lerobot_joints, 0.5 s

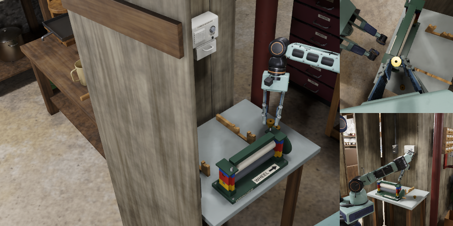R joints 49 65 88 79 -43 98 -102, 512 5 970, -27 28 -92, 71 70 0, 31. Torso joints 269. Base. Camera -433 871 2114, 69 -32 -65, -48 -87 -8
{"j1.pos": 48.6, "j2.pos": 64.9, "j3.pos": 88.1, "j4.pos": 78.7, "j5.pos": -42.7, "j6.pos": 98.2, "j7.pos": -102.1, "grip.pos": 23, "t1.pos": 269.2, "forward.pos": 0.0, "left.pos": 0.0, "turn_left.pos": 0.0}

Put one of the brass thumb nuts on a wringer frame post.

{"j1.pos": 49.1, "j2.pos": 65.5, "j3.pos": 87.3, "j4.pos": 78.4, "j5.pos": -43.6, "j6.pos": 97.7, "j7.pos": -103.6, "grip.pos": 0, "t1.pos": 269.3, "forward.pos": 0.1, "left.pos": -0.2, "turn_left.pos": 0.0}
